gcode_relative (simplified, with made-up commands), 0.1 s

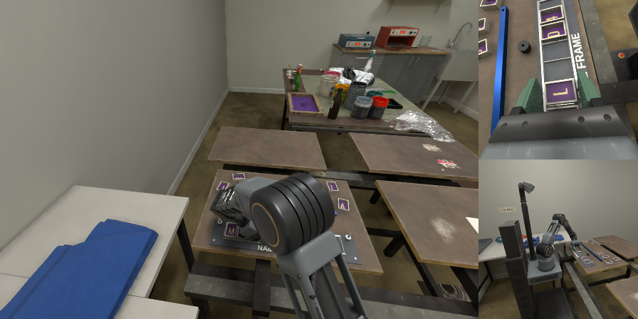R 423 135 31, 1 -80 -60, -100 -1 0, 61. Base. Head 9 37. Camera 26 180 628, 78 12 -61, 15 -99 0

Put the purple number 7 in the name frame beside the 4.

G91 G1 X0.0 Y0.2 Z2.8 A0.0 B0.0 C0.0 S67.4
